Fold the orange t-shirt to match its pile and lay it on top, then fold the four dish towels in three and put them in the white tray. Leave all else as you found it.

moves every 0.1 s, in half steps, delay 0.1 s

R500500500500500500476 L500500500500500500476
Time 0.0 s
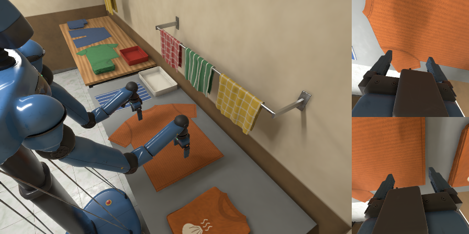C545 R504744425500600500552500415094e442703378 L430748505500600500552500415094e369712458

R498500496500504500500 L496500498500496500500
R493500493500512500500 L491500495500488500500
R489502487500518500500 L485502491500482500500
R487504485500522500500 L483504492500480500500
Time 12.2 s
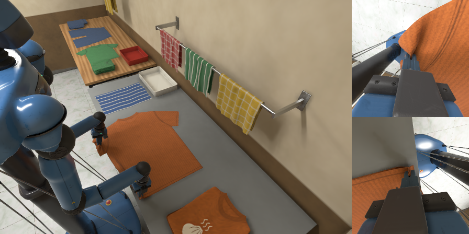C545 R445781378482598490414479453004e390715340 L364781470476596487584527547004e327711417

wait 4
L500500500
hold
hold
R500502500 L500502500
Re502486500 Le504488504
Re502474502 Le504476504
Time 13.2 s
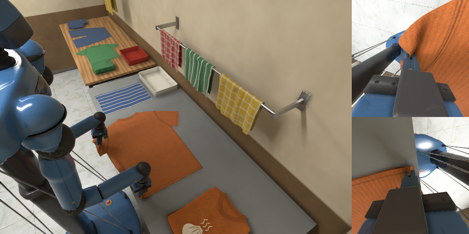C545 R445782378482598490414479453004e390714340 L364782470476596487584527547004e327710417

Re504468502 Le507470505
Re504468504 Le507468505
Re504466504 Le507468505
R500498500e504470504 Le507472505
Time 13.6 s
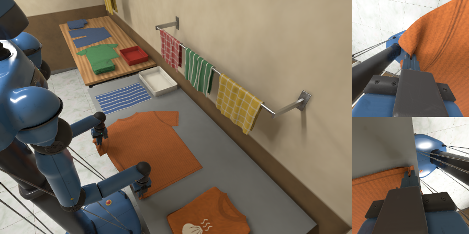C545 R445782378482598490414479453004e391707341 L364782470476596487584527547004e328703419

Re504476502 L500498500e505478506
Le504484504
hold
hold
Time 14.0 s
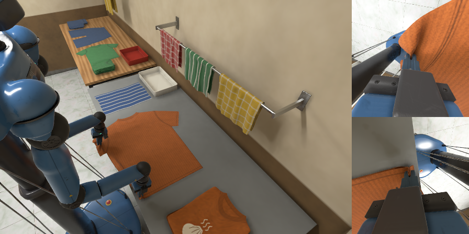C545 R445782378482598490414479453004e392703341 L364782470476596487584527547004e329699420

hold
hold
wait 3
R500498500498500502500 L502490502
R500494500 L504480504500500498500
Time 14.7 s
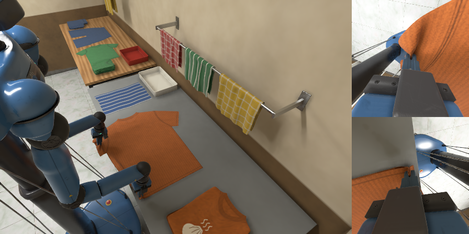C545 R445781378481598489414478453004e392703341 L364781470476596487584527547004e329700419

R502494500498498504500 L509476505
R502494500497498506500 L511476507
R504492502497500506500 L515474509502500498500
R504492504496500504500 L517472508
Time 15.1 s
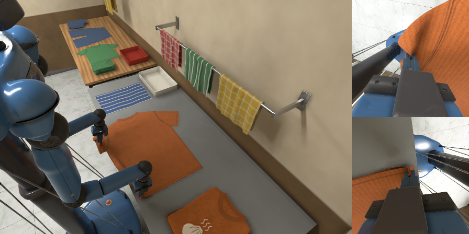C545 R446780378478597488416475453004e394703343 L367775471478597488585525547004e329700420

R504494504496500504500 L517472508502500498500
R504494502497500506500 L521472512502500496500
R504492502497500506500 L523472514
R506492503497500506500 L526474516502500498500
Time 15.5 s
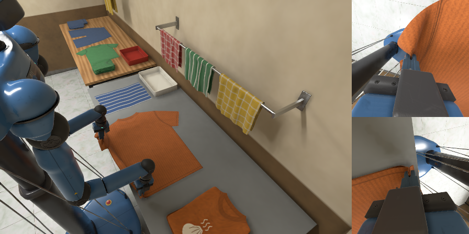C545 R447779378474595485417470453004e397704345 L371769474480597489585523547004e330700422

R506494503497500508500 L530474517
R509494505495500509500 L534474519
R509492505495500509500 L538474523
R511492505495500509500 L544472524
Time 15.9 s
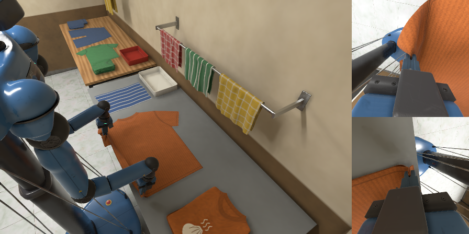C545 R448777379468593482419463454004e402704348 L379763478481598490585522547004e334702427

R511494505495500511500 L549474528500500498500
R513494507495500511500 L551478529
R513496507495500511500 L551484529
R511496507493500511500 L551490529
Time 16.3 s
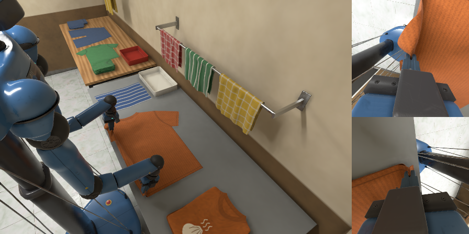C545 R451776381461590478422455456004e408704352 L390758484482598490586521547004e342704436

R511498505493500511500 L551498527496500504500
R511498505493500511500 L549506528495500509500
R511500505493500511500 L549514530495500511500
R511502505493500511500 L549522528493500511500
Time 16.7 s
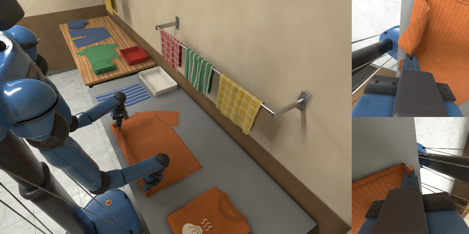C545 R453776382454585474426447459004e416703357 L401760491476596486584527547004e354704447

R509504505495500513500 L547526526493500511500
R509504505495500513500 L542526524495500511500
R507504505493500511500 L538526521497500508500
R506502503493500511500 L532524517497500508500
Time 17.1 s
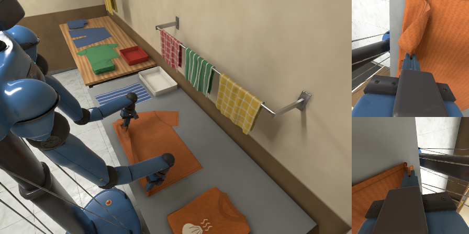C545 R455777383446579470431438461004e424701362 L411766496468593482581536545004e367700457

R504502502495500509500 L528522515497500506500
R504504502495500509500 L525522514496500504500
R504504504495500509500 L521522512496500504500
R504504504497500508500 L519522512496500504500
